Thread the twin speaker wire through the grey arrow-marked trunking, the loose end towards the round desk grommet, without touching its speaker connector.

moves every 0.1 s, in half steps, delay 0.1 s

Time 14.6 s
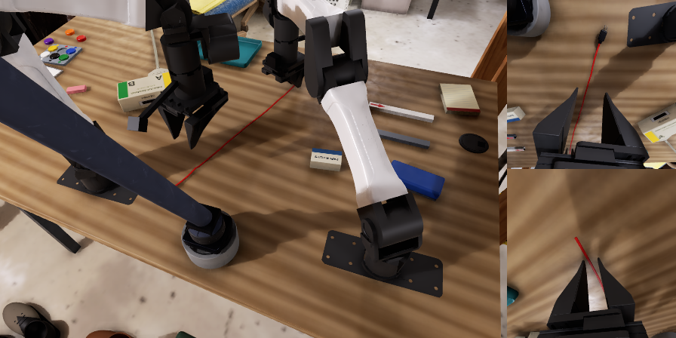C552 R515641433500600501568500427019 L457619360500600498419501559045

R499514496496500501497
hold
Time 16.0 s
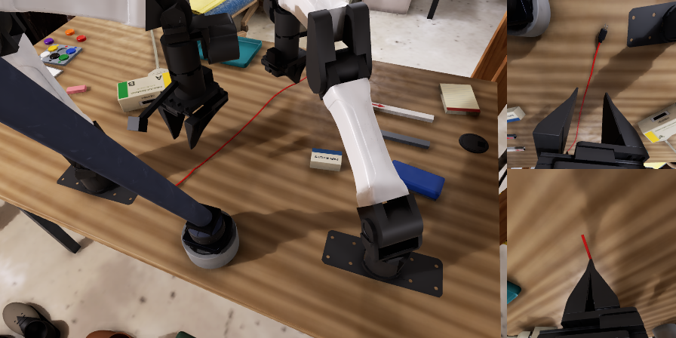C552 R517637431500600500563500422000 L457619360500600498419501559045

R498490501
R498490499502502501500
R504488486502514501500
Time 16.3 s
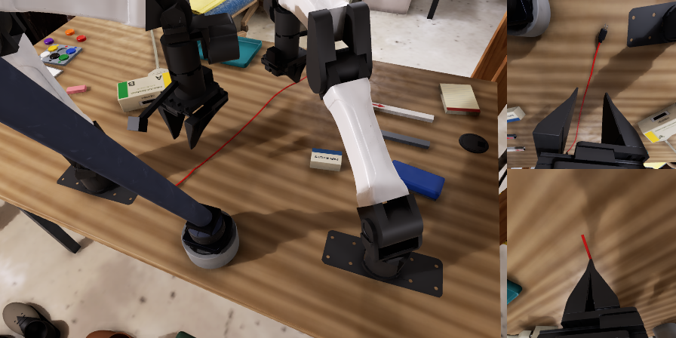C552 R517636430500600500563500423000 L457619360500600498419501559045

R515488473502528501500
R520486454500542500500
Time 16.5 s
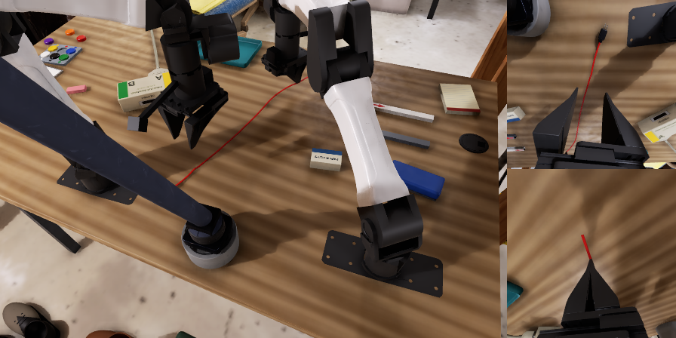C552 R518636428500600500556500417000 L457619360500600498419501559045

R523486442502552501500
R530488433500560500500
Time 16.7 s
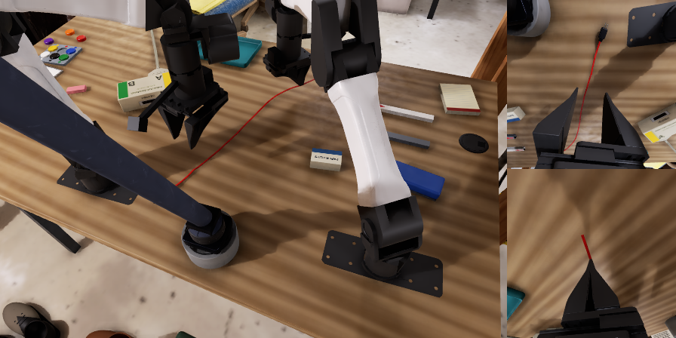C552 R520635423500600500541500409000 L457619360500600498419501559045

R529490427500564500500
R534494426501568498500
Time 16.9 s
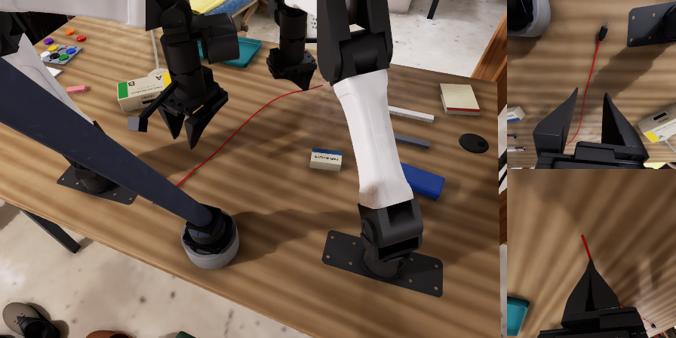C552 R523634415500600499520499402000 L457619360500600498419501559045

R536494425501568498500
R538496425500568500500
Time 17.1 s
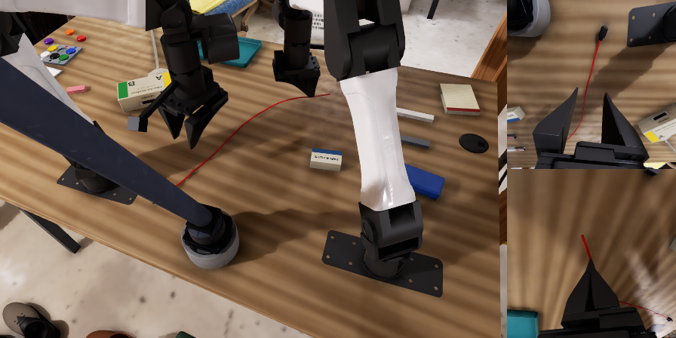C552 R526634408501600499497499400000 L457619360500600498419501559045

R539502428501564498500
R540522440501548498500
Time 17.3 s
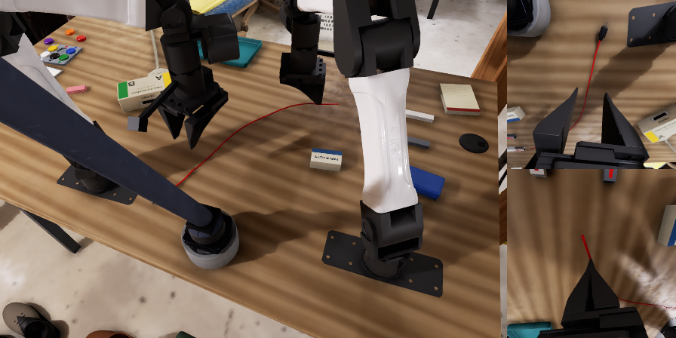C552 R529634402501600498480498402000 L457619360500600499419501559045

R540540457501530498500
R536536474501514498500
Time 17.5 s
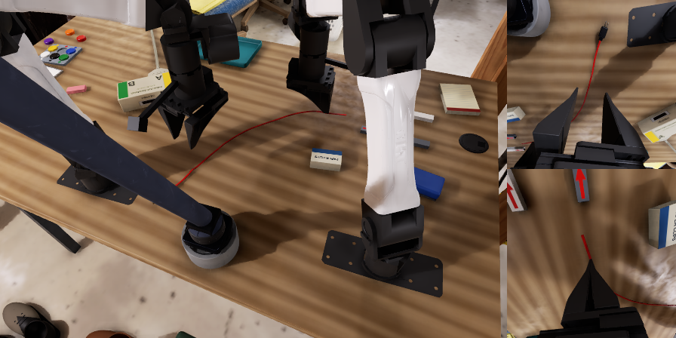C552 R534638396501600497464498407000 L457619360500600498419501559045

R529520485
R518504494
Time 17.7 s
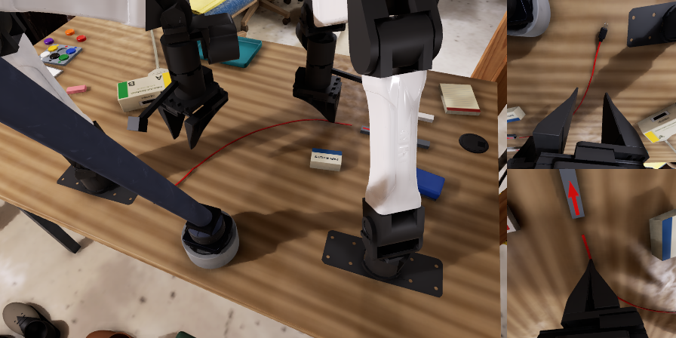C552 R536641394502600497463498407000 L457619360500600498419501559045

hold
hold
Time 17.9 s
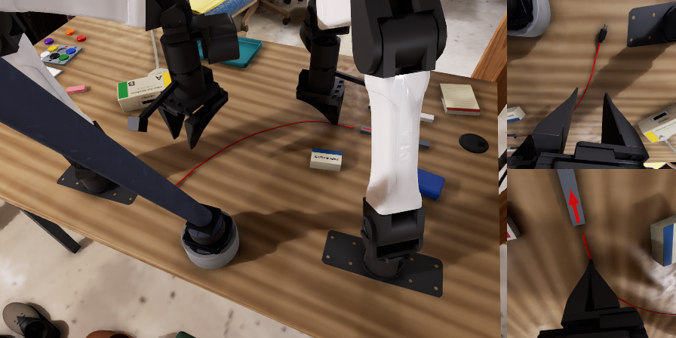C552 R538641393502600497462498407000 L457619360500600498419501559045

hold
R508496500504500501500
R515496498503500503500
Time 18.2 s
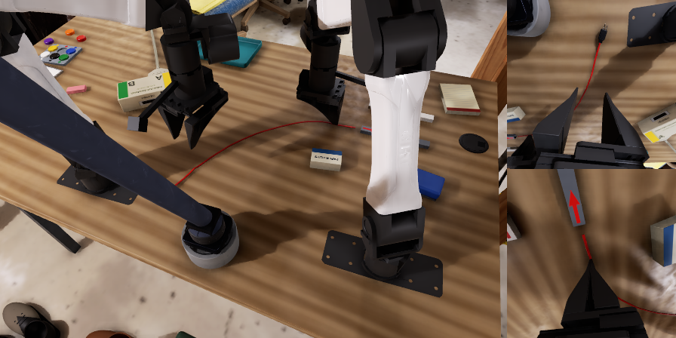C552 R538642393501600497462498407000 L457619360500600498419501559045

R525496492
R532494490
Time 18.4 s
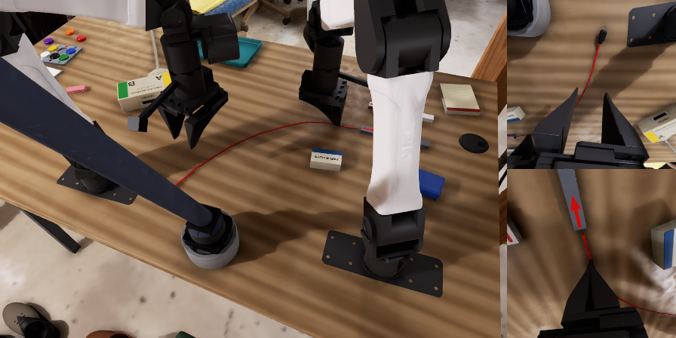C552 R539642393501600497462498407000 L457619360500600498419501559045

R543494486502500499500
R545494485
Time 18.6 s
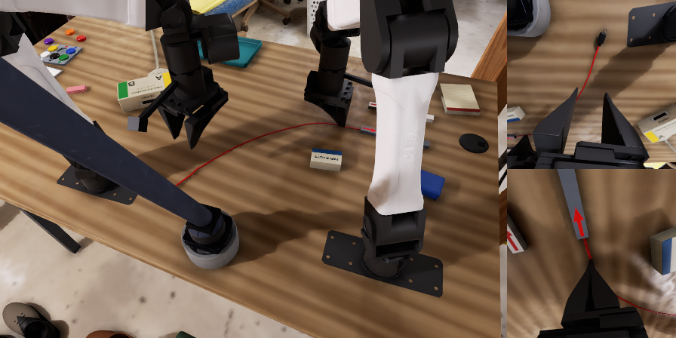C552 R544642391501600497462498407000 L457619360500600498419501559045

R534496490
R516496496
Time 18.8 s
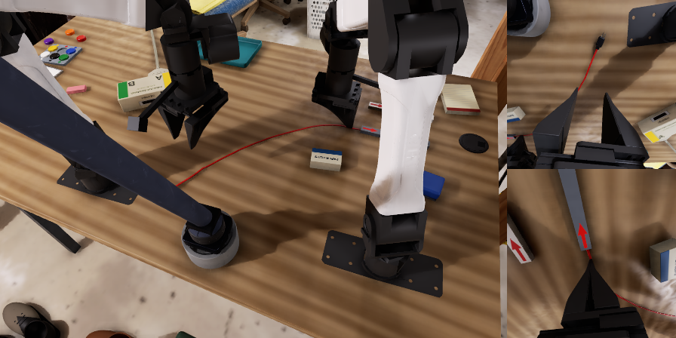C552 R548642390501600497462498407000 L457619360500600498419501559045

R504494501502500499500
R501494502
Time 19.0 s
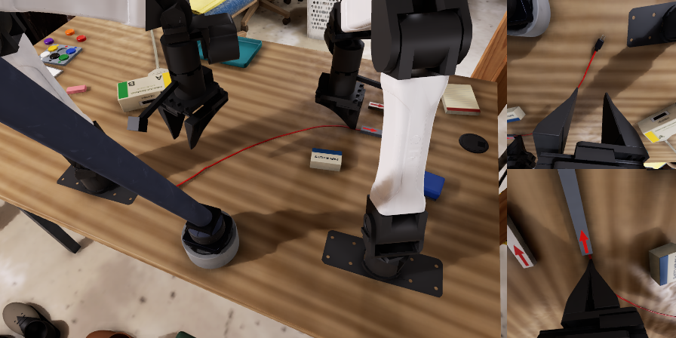C552 R548642389501600497463498407000 L457619360500600499419501559045

R505494503502502499524
hold
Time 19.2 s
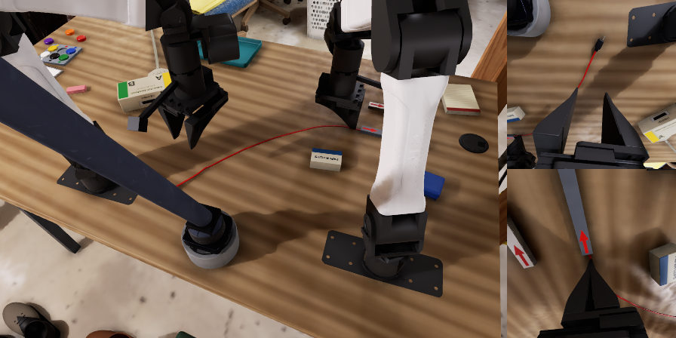C552 R548642389501600497462498407000 L457619360500600498419501559045

hold
hold
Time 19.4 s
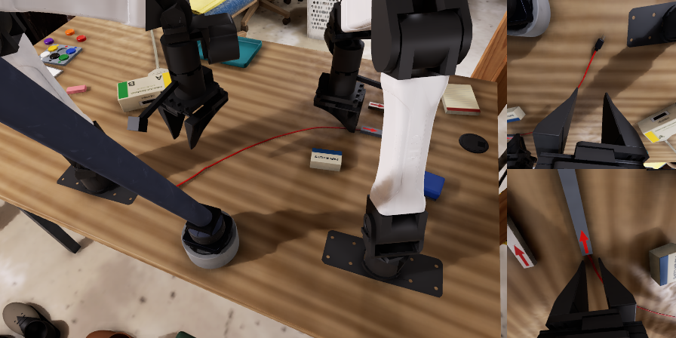C552 R548642389501600497462497408024 L457619360500600498419501559045

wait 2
R498488506504500501531
R492482508504498501500
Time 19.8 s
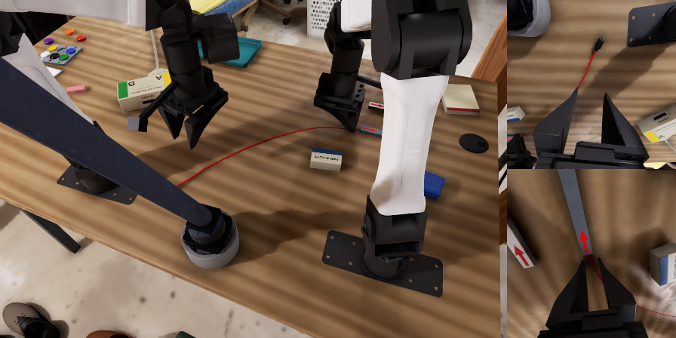C552 R547641389501600497462498407026 L457619360500600498419501559045

R472480513504492501500
R448484518504480501500
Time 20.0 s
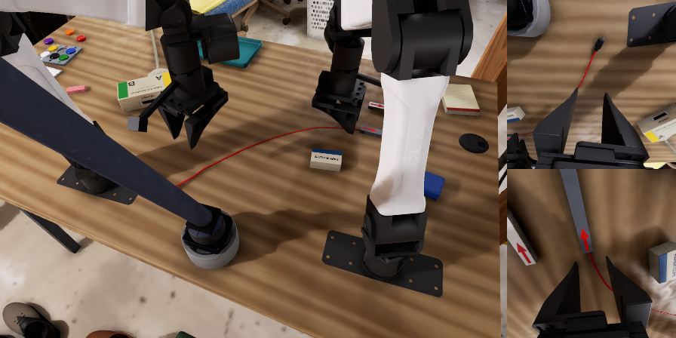C552 R547640390501600498463498407055 L457619360500600498419501559045

R436488515502470501500
R444494508500466500500
